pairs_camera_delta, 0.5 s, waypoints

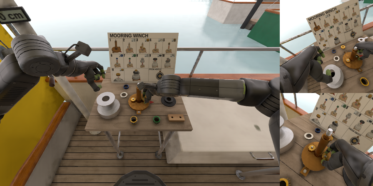R 27 33 570, -26 69 68, -18 -72 67, 12, tips 15 28 124, 16 64 125, 7 45 63, -10 43 56, -22 42 51. L -157 -42 441, 34 63 70, 1 74 -68, 31, tips 16 -15 107, 16 -79 108, 6 -44 75, -10 -40 66, -22 -40 59. Base. Head 0 38. Camera 471, 0 -68 -74

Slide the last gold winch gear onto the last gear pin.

R: position x=+5 y=-2 z=-2 grip=+4 thumb thumb_x=+0 thumb_y=-2 thumb_z=+0 index index_x=+0 index_y=+3 index_z=+1 middle middle_x=+0 middle_y=+0 middle_z=+1 ring ring_x=+0 ring_y=+0 ring_z=+0 little little_x=+0 little_y=+0 little_z=+0 | L: position x=-1 y=-35 z=+50 rotation rx=-1.2 ry=+10.6 rz=+7.1 grip=+1 thumb thumb_x=+0 thumb_y=+0 thumb_z=+0 index index_x=+0 index_y=+0 index_z=+0 middle middle_x=+0 middle_y=+0 middle_z=+0 ring ring_x=+0 ring_y=+0 ring_z=+0 little little_x=+0 little_y=+0 little_z=-1 | head pan=+0.1 tilt=+0.0
